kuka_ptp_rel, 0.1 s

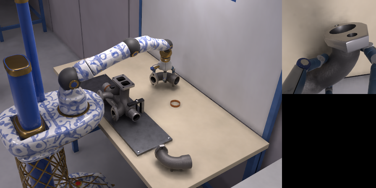R joints 4 70 29 50 -24 58 -41, 707 120 69, 9 13 -99, 52 84 16, 80, tips 0 -10 148, 59 34 147, -57 33 147. Torso joints 582. Base. Camera -394 -1320 1231, 44 68 -58, 85 -53 2

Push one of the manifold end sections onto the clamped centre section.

PTP_REL {A1 -0.49, A2 -2.31, A3 -0.23, A4 4.56, A5 0.03, A6 -2.19, A7 2.20}
GRIP(63.5)
